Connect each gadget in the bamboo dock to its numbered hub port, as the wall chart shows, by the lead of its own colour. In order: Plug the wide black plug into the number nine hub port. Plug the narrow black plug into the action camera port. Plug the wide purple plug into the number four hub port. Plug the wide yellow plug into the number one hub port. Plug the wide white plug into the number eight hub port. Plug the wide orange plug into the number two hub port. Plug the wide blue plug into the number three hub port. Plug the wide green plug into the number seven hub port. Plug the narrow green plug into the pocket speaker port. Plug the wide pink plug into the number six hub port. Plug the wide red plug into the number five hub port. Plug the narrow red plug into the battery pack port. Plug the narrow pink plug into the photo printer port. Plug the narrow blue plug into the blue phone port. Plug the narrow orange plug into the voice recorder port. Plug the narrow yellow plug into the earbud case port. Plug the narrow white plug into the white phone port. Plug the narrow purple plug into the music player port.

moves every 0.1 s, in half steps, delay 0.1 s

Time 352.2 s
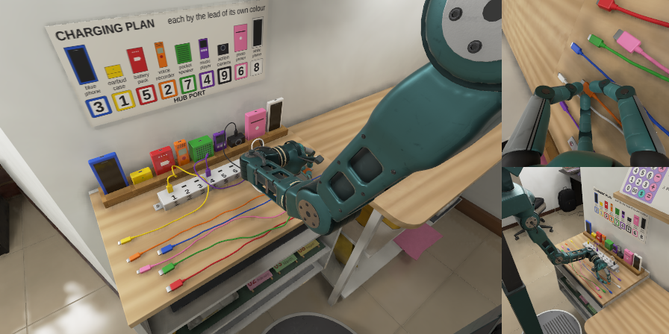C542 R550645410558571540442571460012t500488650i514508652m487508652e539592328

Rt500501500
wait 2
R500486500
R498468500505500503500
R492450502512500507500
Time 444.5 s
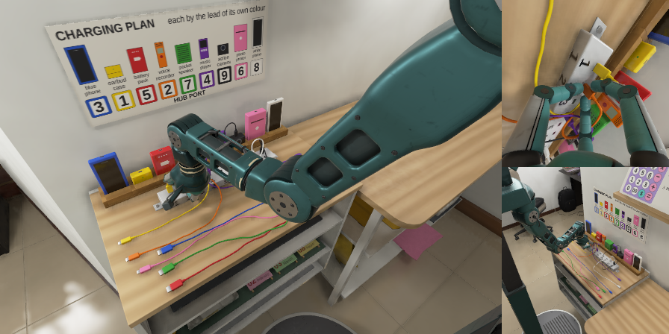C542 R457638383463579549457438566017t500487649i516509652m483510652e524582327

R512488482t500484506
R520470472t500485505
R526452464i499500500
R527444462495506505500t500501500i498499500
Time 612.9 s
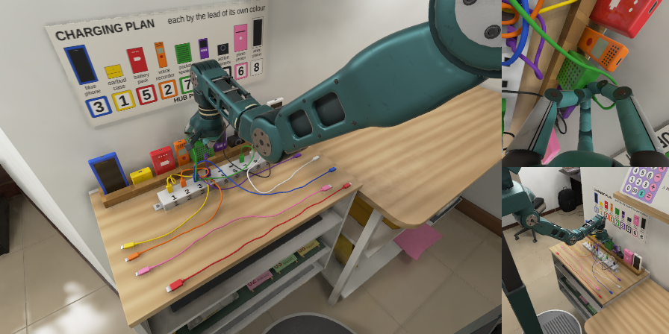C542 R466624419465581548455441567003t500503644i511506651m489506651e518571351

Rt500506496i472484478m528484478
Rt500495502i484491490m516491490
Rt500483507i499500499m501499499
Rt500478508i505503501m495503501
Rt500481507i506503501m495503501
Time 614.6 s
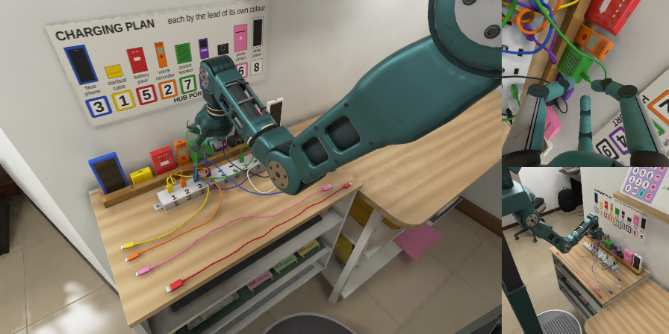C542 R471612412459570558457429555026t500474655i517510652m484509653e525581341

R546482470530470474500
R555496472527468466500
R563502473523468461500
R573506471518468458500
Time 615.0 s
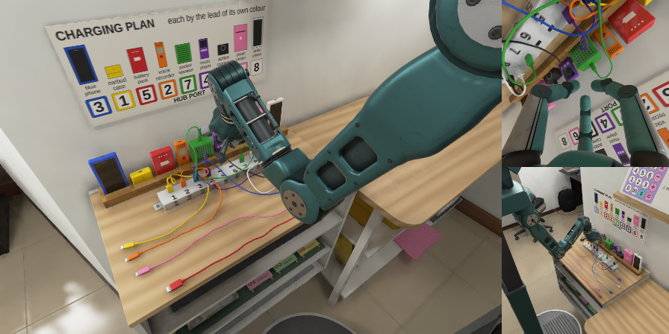C542 R482608405459566563432432528022t500481652i517510652m484509653e531587330

R579510470513470455500
R583512469508474450500
R585514470504476450500
R587518469497478449500
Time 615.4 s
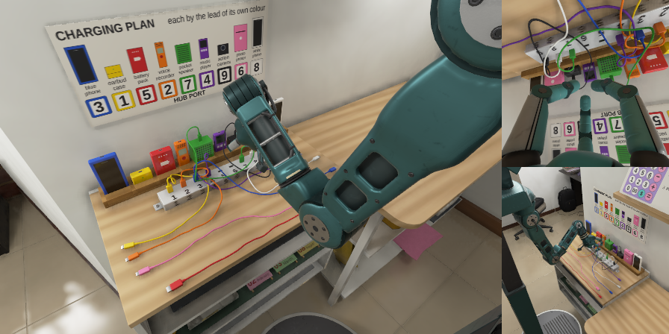C542 R500610398470574560409459505022t500481652i517510652m484509653e539591321

R587520469493482448500
R588520471491486447500
R584524474488488445500
R580526475486490446500
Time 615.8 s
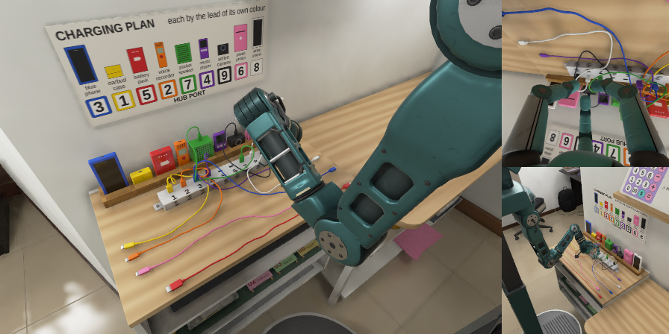C542 R522616391497586552400501492022t500481652i517510652m484509653e546593313

R577528476484490446500
R574532481482492447500
R568536485482492447500
R560538491483490449500
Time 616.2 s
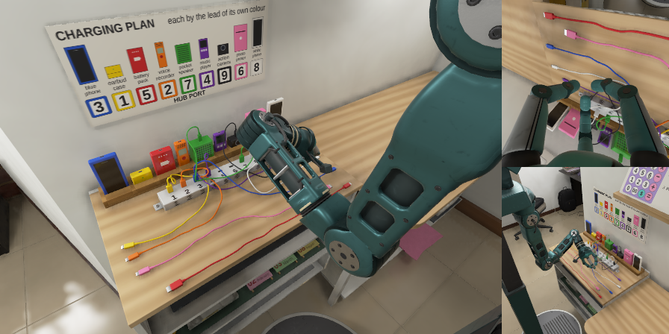C542 R538621386525587542407534484022t500481652i517510652m484509653e548593311

R554542494483490451500
R545542499484490454500
R533538502486490462500
R522532505491492471500
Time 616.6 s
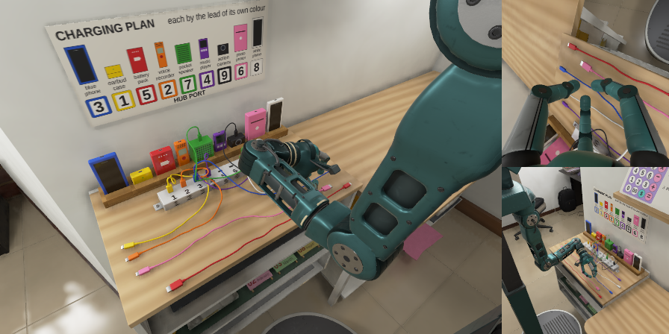C542 R550631385554577534429563469022t500481652i517510652m484509653e549593310

R516526504495494479500
R509516502497496486500
R502506501
hold
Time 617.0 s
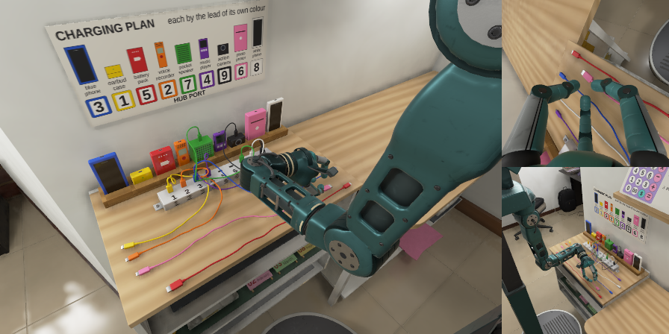C542 R553635386561572533437570465022t500481652i517510652m484509653e548593311

hold
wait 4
R507506504t500499500i501500500m499501500
R515514509
R522520513499500502500
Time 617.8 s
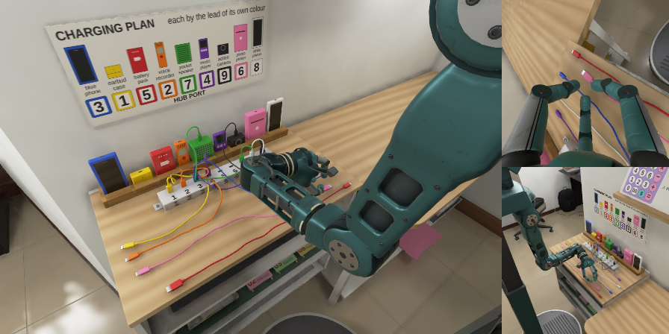C542 R554635387561572533437569465022t500480652i517510652m483510653e548593311

R525522516499500504500
R524524514499500504500
R521524511499500502500
R515522509
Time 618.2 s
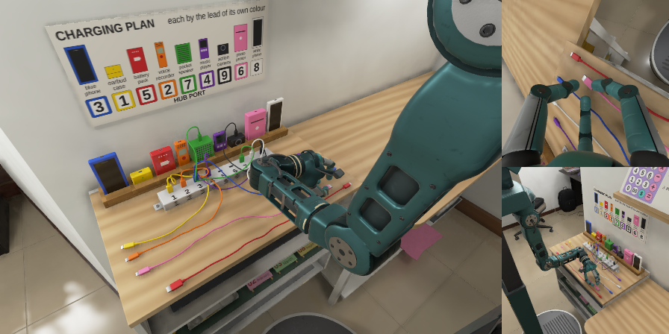C542 R559641390559574533435567464024t500480652i517510652m483510653e549593311

R510520506
R505514505
R502510501
hold
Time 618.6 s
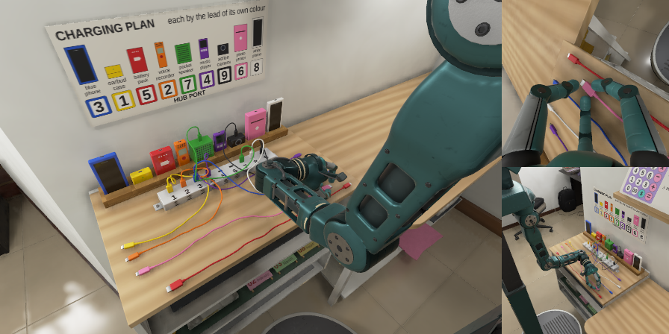C542 R561644391559574532435567464024t500480652i517510652m483510653e548593312

hold
Rt500503500i499499500m502499500
R502504500t500505500i497498500m504498500
Rt500505500
R502502500i497498501m503498501
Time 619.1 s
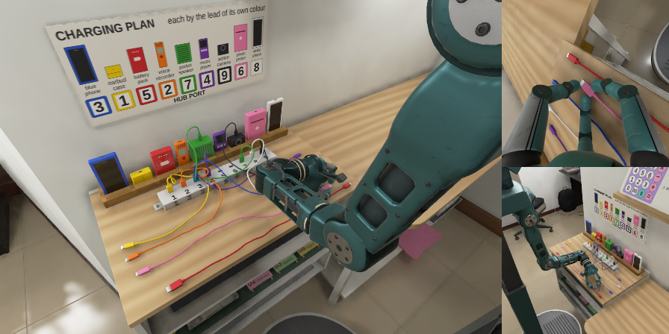C542 R561645391559574533435567464019t500482653i516509652m485509652e548593313

Rt500502499i498499499m502499499
Rt500504497i494497496m506496496
Rt500504497i494496496m507496495
Rt500503498
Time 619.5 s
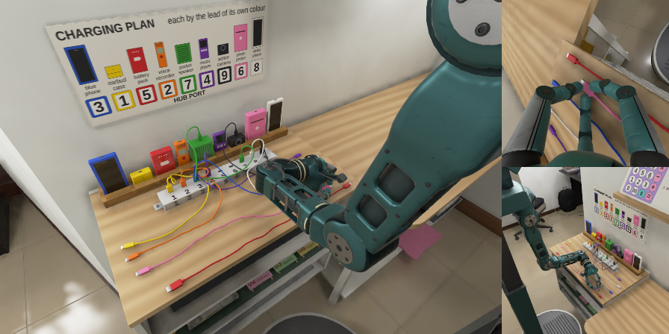C542 R561645391559574532435567464013t500488650i514508651m487508651e549593312

hold
hold
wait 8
R500484500500500502500
R496468501505500503500
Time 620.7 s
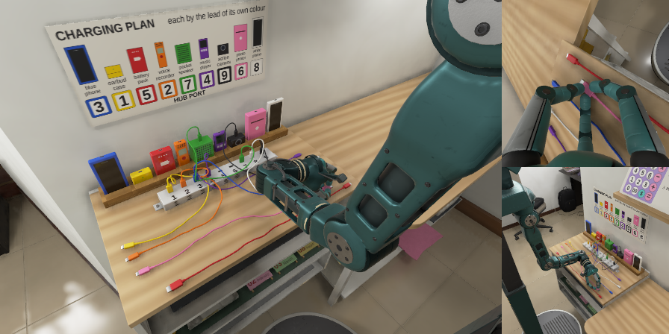C542 R561645391559574532435567464012t500489649i514508651m487508651e549593312

R485456508514500507500
R470450518523498511500
R448452532533498514500
R431460545539496517500
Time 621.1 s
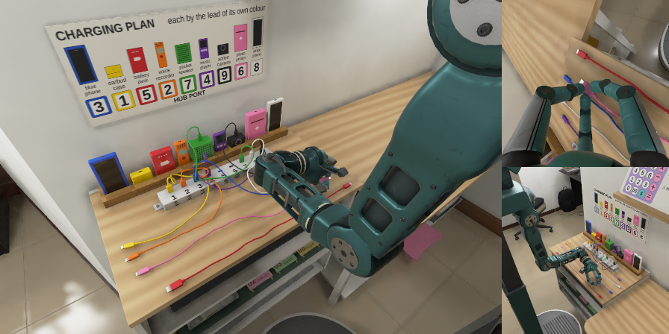C542 R556635394554573542431567472012t500489649i514508651m487508651e549593311

R418474552542496520500
R416488552542496520500
R421502553540498519500
R426514550537498517500
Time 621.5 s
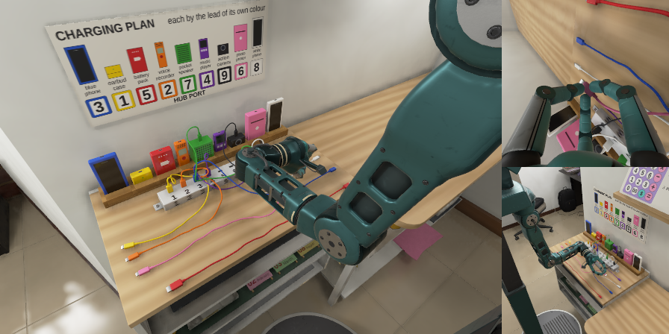C542 R541630404544564563423563489012t500489649i514508651m487508651e544592316

R441522542533498514500
R457528532526498512500
R474528521517498510500
R486524512510498506500
